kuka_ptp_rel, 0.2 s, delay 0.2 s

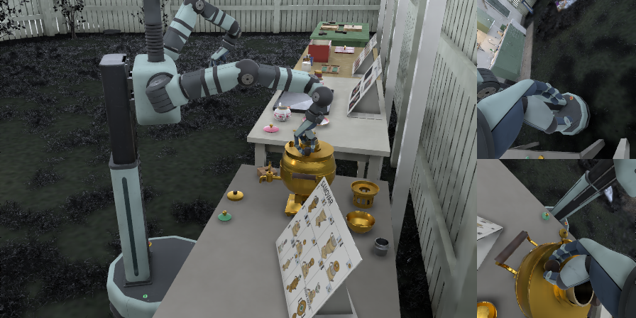R joints 112 12 10 41 61 -83 148, 563 -341 973, 27 -19 -94, -79 51 -33, 19, tips 12 24 104, 20 55 105, 6 56 105, -9 36 46. L joints 153 9 -24 99 37 -77 122, 350 429 1076, 13 0 -99, 99 5 13, 35, tips 13 -15 104, 20 -63 105, 6 -63 106, -8 -33 55. Torso joints 731. Base. Camera 90 -1658 1611, 15 89 -44, 99 -17 0

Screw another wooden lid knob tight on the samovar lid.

R: PTP_REL {A1 -0.12, A2 -0.10, A3 -0.25, A4 -0.22, A5 -0.23, A6 -0.30, A7 0.17}
R: GRIP(4.4)
R: SET_thumb({thumb_x -3.4, thumb_y -19.0, thumb_z 9.0})
R: SET_index({index_x 1.3, index_y 8.9, index_z 3.6})
R: SET_middle({middle_x 0.2, middle_y 9.1, middle_z 4.3})
L: GRIP(35.4)
